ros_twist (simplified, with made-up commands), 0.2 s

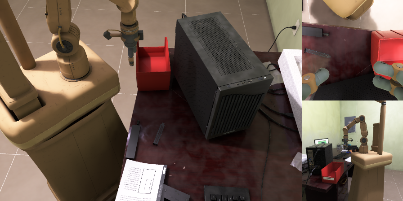R 231 -125 276, 0 0 -100, 64 77 0, 51, tips 0 -35 114, 10 30 110, -10 30 110. Camera -209 -744 958, 41 48 -78, 75 -66 -1

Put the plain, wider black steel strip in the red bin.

twist: {linear: {x: -0.048, y: -0.082, z: -0.072}, angular: {x: 0.01, y: 0.02, z: -0.71}}
gripper: {position: 0.039}
thumb: {thumb_x: 0.000, thumb_y: 0.024, thumb_z: 0.029}
index: {index_x: 0.000, index_y: -0.024, index_z: -0.009}
middle: {middle_x: 0.000, middle_y: -0.024, middle_z: -0.009}
